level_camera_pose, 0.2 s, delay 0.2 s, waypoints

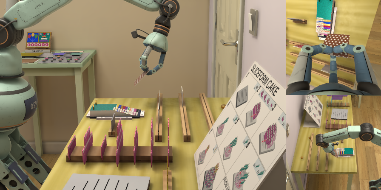R 5 323 1463, -37 89 -28, 38 42 82, 3, tips 0 -10 133, 9 3 133, -7 4 143. Base. Camera 463, -1 27 96, 100 2 0
R501581616463589472538542582003t500500500i500500500m500500500 B500500500

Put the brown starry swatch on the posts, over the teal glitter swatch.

R489593603439575474528551582000t500501500i499501500m507496496
